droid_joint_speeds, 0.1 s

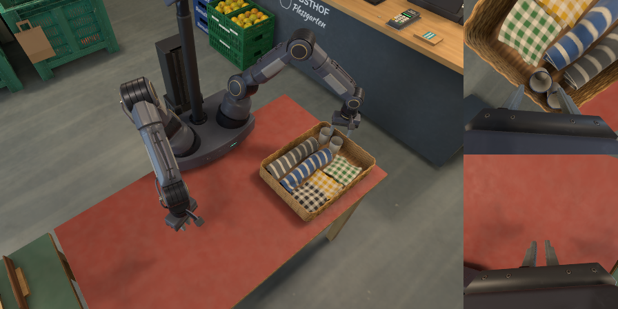R joints -9 22 -28 98 -11 57 -31, 443 -345 193, 1 0 -100, 34 -94 1, 16. L joints 10 33 -29 85 -1 53 -82, 453 469 130, 0 0 -100, -75 -67 0, 67. Torso joints 534. Base. Camera 907 -464 1216, -48 34 -80, 59 81 -1

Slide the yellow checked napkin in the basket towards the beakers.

[0.00, 0.00, 0.00, 0.00, 0.00, 0.00, 0.00, 0.86, -0.02, -0.02, 0.00, -0.02, -0.01, 0.04, 0.01, 0.39, 0.000, 0.000, 0.000, 0.00]
